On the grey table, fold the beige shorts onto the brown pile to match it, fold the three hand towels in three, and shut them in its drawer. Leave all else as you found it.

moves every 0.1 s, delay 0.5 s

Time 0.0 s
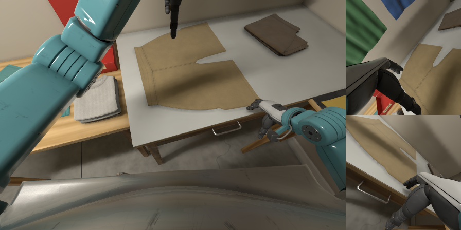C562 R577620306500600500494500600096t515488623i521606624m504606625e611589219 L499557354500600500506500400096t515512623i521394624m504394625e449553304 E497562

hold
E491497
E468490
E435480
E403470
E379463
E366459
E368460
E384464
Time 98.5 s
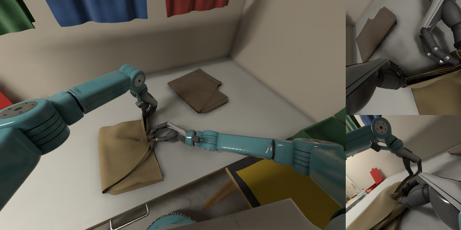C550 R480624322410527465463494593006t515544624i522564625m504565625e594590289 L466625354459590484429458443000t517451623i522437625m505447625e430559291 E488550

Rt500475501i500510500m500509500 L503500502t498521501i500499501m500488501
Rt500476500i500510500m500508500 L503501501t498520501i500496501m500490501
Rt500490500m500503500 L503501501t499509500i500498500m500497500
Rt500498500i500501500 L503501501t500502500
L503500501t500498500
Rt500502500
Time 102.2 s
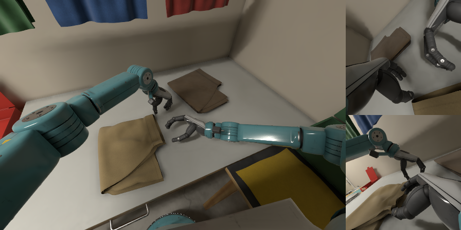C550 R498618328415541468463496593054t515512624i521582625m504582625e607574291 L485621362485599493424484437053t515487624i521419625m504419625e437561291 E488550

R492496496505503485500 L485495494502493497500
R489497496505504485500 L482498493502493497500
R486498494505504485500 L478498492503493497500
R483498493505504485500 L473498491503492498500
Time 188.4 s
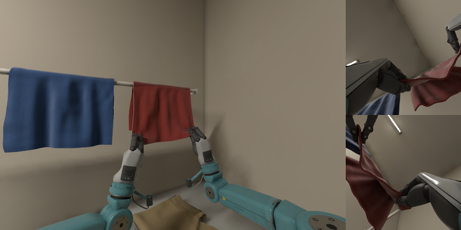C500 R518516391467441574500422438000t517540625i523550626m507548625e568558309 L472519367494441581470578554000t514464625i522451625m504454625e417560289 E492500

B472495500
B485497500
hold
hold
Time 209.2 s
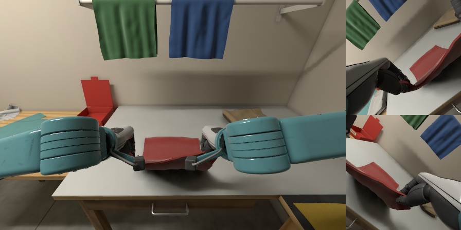C530 R524579321499599516499484599000t518541625i523552626m508550626e598532290 L469579321500599516501516401000t513462625i522452625m503453626e398556289 E500530

R500506493496500501500 L500506494496500500500e499498499
R501505495497500500500 L500504495497500500500
L500503497
hold
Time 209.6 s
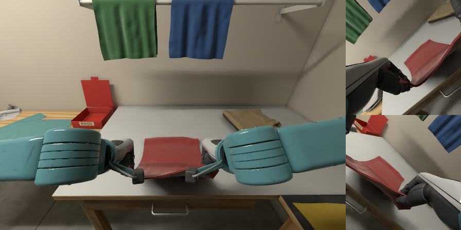C530 R524584315500600507499493600000t518541625i523552626m508550626e598534291 L469584315500600508501508400000t513462625i522452625m503453626e397552288 E500530

hold
hold
hold
E500507
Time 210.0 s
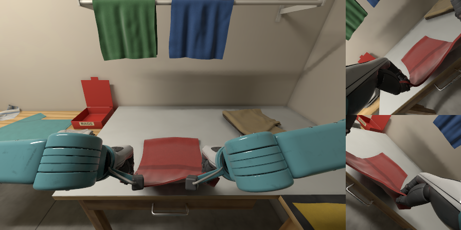C530 R524587313500600503499497600000t518541625i523552626m508550626e598535291 L469587313500600503501503400000t513462625i522452625m503453626e397552288 E500530

E500529
E500556
E500573
E500569
E500545
hold
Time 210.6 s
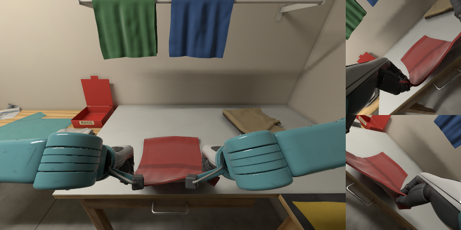C532 R524586313500600503499497600000t518541625i523552626m508550626e598534292 L469586313500600503501503400000t513462625i522452625m503453626e397551288 E500532

hold
hold
hold
hold
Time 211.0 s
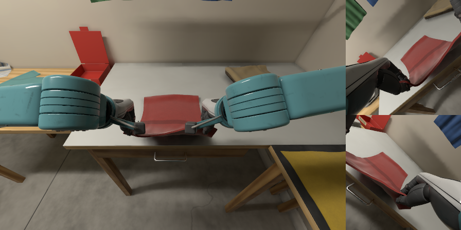C549 R524580316500600503499497600000t518541625i523552626m508550626e598528294 L469580315500600503501503400000t513462625i522452625m503453626e397546291 E500549

hold
R500501497498500500500 L500500497498500500500e499496500
R500501493496500500500 L500501494495500500500e499492500
R500501490493500500500 L500501490493500500500e499489500
R500501488491500500500 L500501488491500500500e498492500
R500502486490500500500 L500502487490500500500e501496501
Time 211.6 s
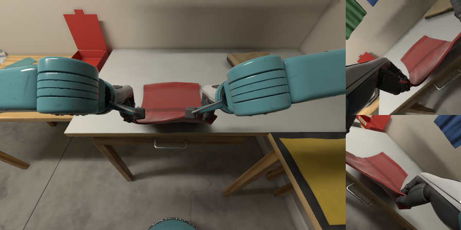C550 R524580316500600503499497600000t518541625i523552626m508550626e598528294 L469580315500600503501503400000t513462625i522452625m503453626e396545291 E500550

R500502486489500500500 L500502486490500500500e499493500
R500502487490500500500 L500501487490500500500e500491500
R500501488491500500500 L500501488491500500500e498491499
R500501491493500500500m497487492 L500502491493500500500
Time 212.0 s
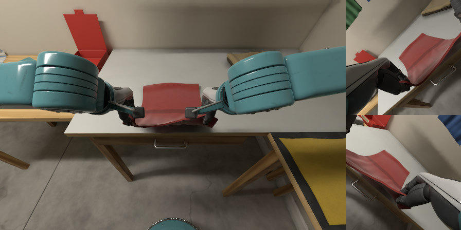C550 R524580312500600494499506600000t518541625i523552626m508550626e598528294 L469580311500600494501494400000t513462625i522452625m503453626e396542291 E500550

R500501494495500500500 L500501494495500500500
hold
Ri495473486 L500500499
R500500500
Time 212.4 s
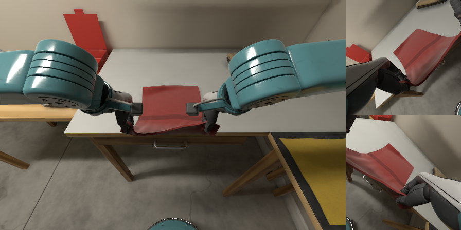C550 R524581305500598479499521598000t518541625i523552626m508550626e598528294 L469581304500598479501479402000t513462625i522452625m503453626e396539291 E500550

hold
hold
B493500500
B485500501
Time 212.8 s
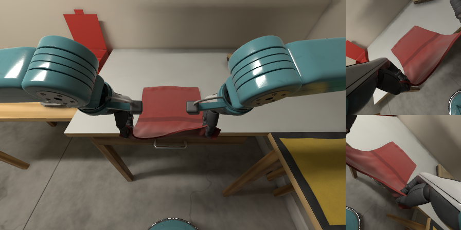C550 R524581304500597476499524597000t517541625i522552626m506550626e598528294 L469581303500597476501476403000t513462625i522452625m503453626e396538291 E500550

B483500501
B490500501
hold
hold
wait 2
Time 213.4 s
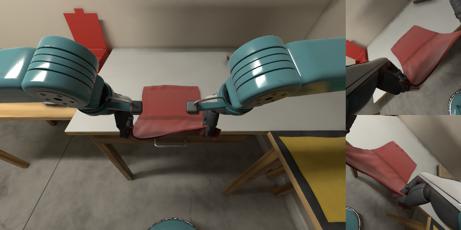C550 R524581304500597476499524597000t517541625i522552626m506550626e598528295 L469581303500597476501476403000t513462625i522452625m503453626e396538291 E500550

hold
hold
hold
hold
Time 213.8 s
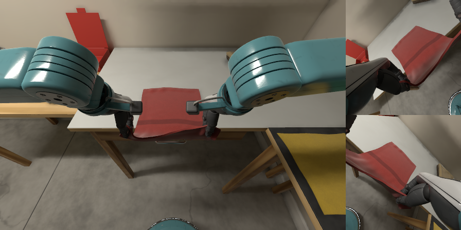C550 R524581304500597476499524597000t517541625i522552626m506550626e598528294 L469581303500597476501476403000t513462625i522452625m503453626e396538291 E500550

R500501503 L500501503
R500502507499500500500 L500502507499500500500
R501503510498500500500 L499503511498500500500
R501504512498500500500 L499504513498500500500
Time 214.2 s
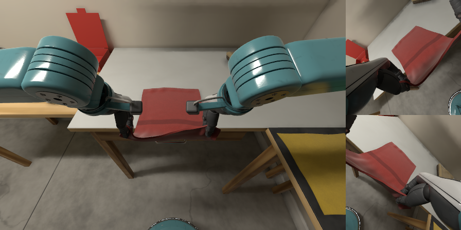C550 R524581304500597476499524597000t517541625i522552626m506550626e598528294 L469581303500597476501476403000t513462625i522452625m503453626e396538291 E500550

R500504515498500500500 L499505516498500500500
R500505518497500500500 L500505518498500500500
R500506519497501500500 L500506518497500500500
R501506519497501500500 L500506518497500500500
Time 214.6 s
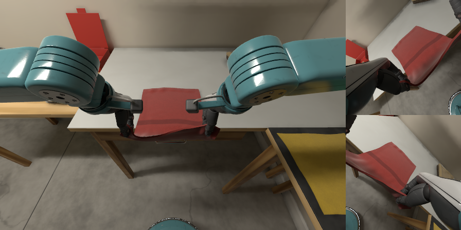C550 R524582306500597475499525597000t517541625i522552626m506550626e598529294 L469581305500597475501475403000t513462625i522452625m503453626e396539291 E500550

R500506518498500500500 L499507519497500500500
R500507518498500501500 L499507519498500500500
R500508519498500500500 L500507518498500500500
R500508519498500500500 L500507519498500500500
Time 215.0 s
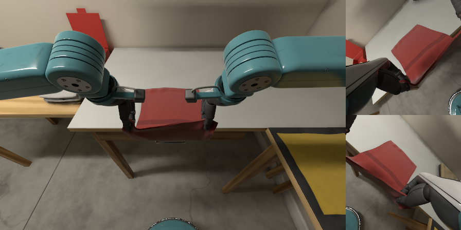C550 R524584312501596471499529596000t517541625i522552626m506550626e598531295 L468584312500596471501471404000t513462625i522452625m503453626e397541291 E500550

R500508518498500500500 L500508519498500500500
R501508518497500500500 L500509518498500500500
R501509518497500500500 L500509518498500500500
R500509518498500500500e492502504 L500509518498500500500
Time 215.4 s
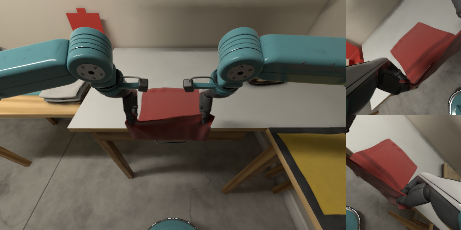C550 R524587321500594467499533594000t517541625i522552626m506550626e596534296 L468587321500594467500467406000t513462625i522452625m503452626e398542292 E500550

R500509518498500500500e492502504 L500509518498500500500
R500509518e492504504 L500510517498500500500
R500511517498500500500e492506504 L500511517498500500500
R500512516498500500500e491506504 L500511517498500500500
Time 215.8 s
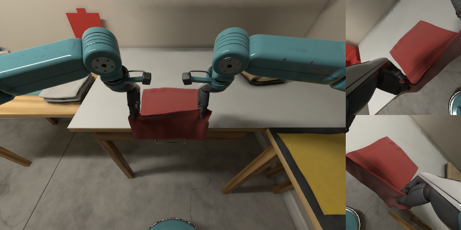C550 R524590329500593463499537593000t517541625i522552626m506550626e593536298 L468590329500593463500463407000t513462625i522452625m503452626e401544294 E500550

R500512515498500500500 L500512515498500500500
R500512514 L500513514498499500500
R500513512499500500500 L500513512
R500513510 L500512510
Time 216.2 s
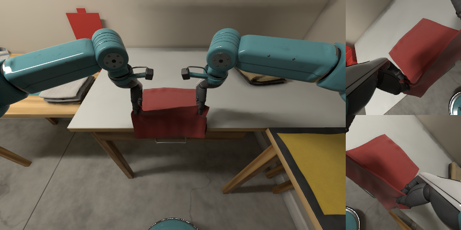C550 R524594336501592460499540592000t517541625i522552626m506550626e590538299 L468594335500592460500460408000t513462625i522452625m503452626e405546296 E500550

R500511508499500501500 L500511508500500500500
R500510506 L500510506
R500507505 L500508504499500500500e503500501
R500505503 L500506503
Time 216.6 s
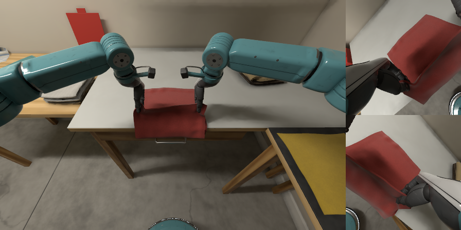C550 R524600342501590457499543590000t517541625i522552626m506550626e586541301 L468600342500590457501457410000t513462625i522452625m503452626e409548298 E500550

R500503501
hold
hold
L499500500
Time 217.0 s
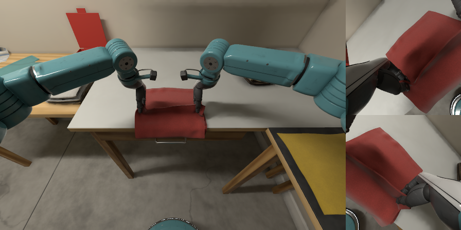C550 R524604345500590456499544590000t517541625i522552626m506550626e584543301 L468604345500590457501457410000t513462625i522452625m503452626e411550298 E500550

hold
L500500500
Lt507463481
R500501500503500499500t501528487i497481491m499493495 L500501499503500500500t506472487i497516492m501506495
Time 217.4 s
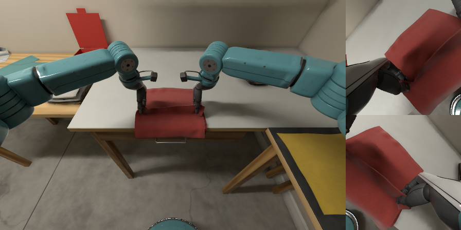C550 R524605346500590457499543590000t517541625i522552626m506550626e584544302 L468605345500590456501456410000t513462625i522452625m503452626e411550298 E500550

R500502499506500499500t499503497i499501499m498510500 L500502498507500500500t503495497i499495500m500487501
R500503498508501500500t498481499i499518499m498526501 L500503498509500500500t502517500i500478501m500480499
R500502498509500501500t498477499i499522498m499522500 L500503499509500500500t502522500i500474500m501478499
R500502499510500501500t499474500i499523498m500516499 L500502500510500500500t502523500i499476499m501486498
R500501500511500500500t500487500i500511500m500506499 L500501500511500500500t501510500i499488500m501489500
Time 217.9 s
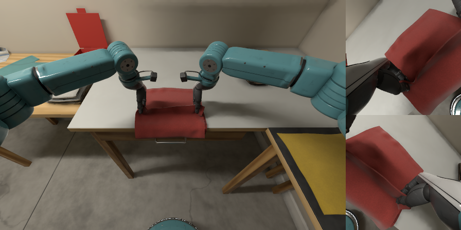C550 R524605346500590457499543590000t517541625i522552626m506550626e584544301 L468605345500590457501457410000t513462625i522452625m503452626e410550298 E500550

R499500501512500500500t500496500 L500500501512501499500i499497500m500495500
R500500501512500500500i500498501 L500500501512501500500t500499500
R500500501511500500500e505498498 L500500501511500500500m500499500
R500500501511500500500t500501500i500499500 L500500501511500500500
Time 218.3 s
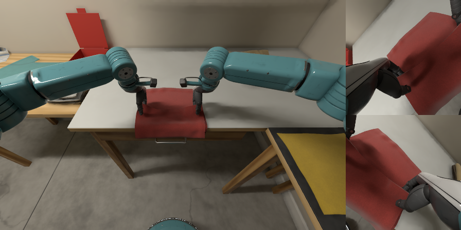C550 R524606346500596471499529596036t515522624i521573625m504573626e588544300 L468606345500596471501471404036t515480625i522428625m504430625e406551296 E500550

R500500502512500500500 L500500501512500500500
R500500501512500500500 L500500501512500500500
R500501502510500500500 L500500503510500500500e496501497
R501502505508500500500 L500502505508500500500
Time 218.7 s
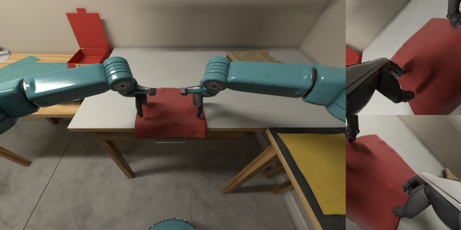C550 R524607347500599486499514599043t515517624i521576626m504575625e591544299 L468607346500599486500486401043t515482624i521424625m504425625e403552294 E500550

R501501508505500500500 L500502508505500500500
R500500511503500500500 L500501511503500500500
R500500513503500500500 L500500512503500500500
R500500512503500500500 L500500512
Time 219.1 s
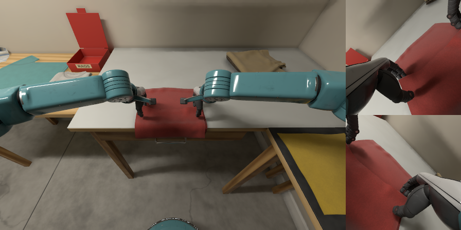C550 R524606348500600503499497600042t515518624i521575625m504575625e593545298 L468606348500600503500503400042t515482624i521424625m504425625e400554292 E500550

R500500511502500500500 L500500511502500500500
R499499511502500500500 L500499511503500500500
R499493509 L500493509
R500486506e498490502 L500485506
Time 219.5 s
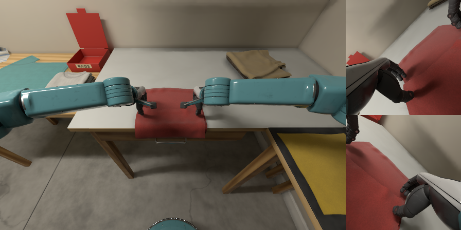C550 R524607352500599510499490599042t515518624i521575625m504575625e593547298 L468607352500599510500510401042t515482624i521424625m504425625e401555292 E500550

R501481504 L500481504
R500481503 L500482503
R500487502 L500487502
hold
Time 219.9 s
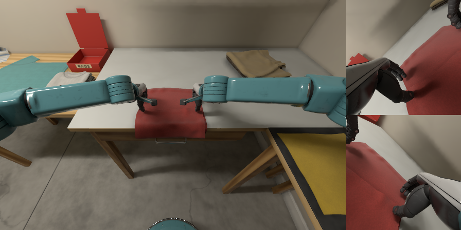C550 R524606357500599513499487599042t515518624i521575625m504575625e591547298 L468606357500599514500514401042t515482624i521424625m504425625e402555293 E500550

hold
hold
R501500505t500501500i500499500m500499500 L500500506499500500500t500499500i500501500e502496502
R502500511499500500500t500506499i500496499m500498499 L500500511498500500500t500493499i500504499m500502499e506495504
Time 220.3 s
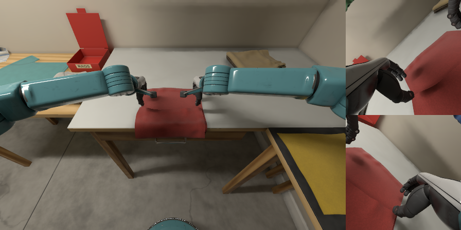C550 R524599359500599514499486599042t515518624i521575625m504575625e591542299 L468599358500599514500514401042t515482624i521424625m504425625e402552294 E500550

R503501517497500500500t500502500i500498500m500499500 L502501516497500500500t500497500i500502500m500501500e510497506
R504502520496500500500t500500501i500501500 L502502520497500500500t500492499i500505499m500503499e512498507
R504503523496500500500t500498500i500502500 L502502523496500500500t500503501i500499501m500500501
R504503525496500500500i500501500 L501503524496500500500
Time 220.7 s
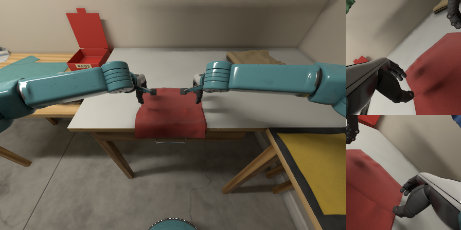C550 R524598359500599514499486599042t515518624i521575625m504575625e591542299 L468599359500599514500514401042t515482624i521424625m504425625e403551294 E500550

R503504524496500500500t500499500 L501504524496500499500
R501506523496500500500 L501507523495500499500t500502500
R500511521495500500500 L500511522495500500500
R500514519495500500500 L500514520495500500500
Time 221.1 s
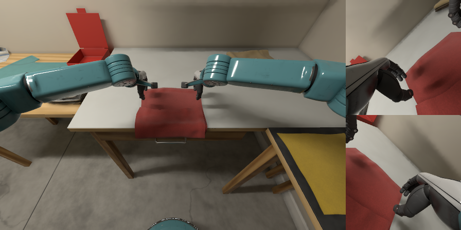C550 R526599368500600508500492600039t515520625i521574625m504574625e588542300 L469599367500600508500508400033t515476624i521429625m504427625e408549297 E500550

R500515514496500500500e481505504 L500515514496500500500
R500514508498500500500 L500514507
R500511503 L500512503
R500509501 L500509501
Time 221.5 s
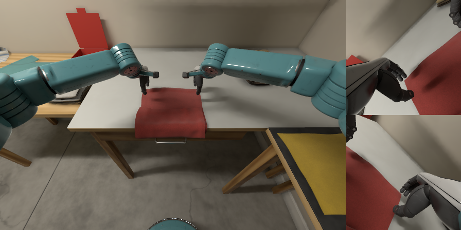C550 R527601376500600502500498600040t515519624i521574625m504574625e580544303 L469601376500600502500502400040t515481625i521426626m504426626e417550300 E500550

R500505501 L500504501
L500501500
hold
hold
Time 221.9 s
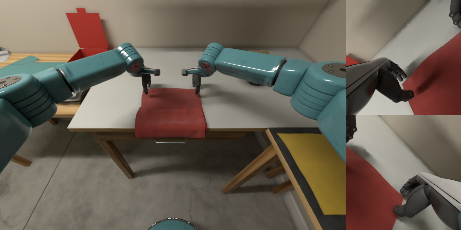C550 R527608381500600496500504600040t515519625i521574625m504574625e574547304 L469608381500600497500497400040t515481624i521426626m504426626e422553302 E500550

R500502500 L500502500
R500504500 L500504500
R500505500 L500505500
R500505500 L500505500
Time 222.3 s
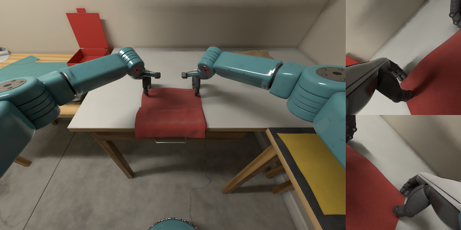C550 R527609382500600497499503600040t515519625i521574625m504574625e574547304 L469609381500600497500497400040t515481624i521426626m504426626e422553301 E500550

L500505500
Li501499499m500499500
Rt500501500
hold
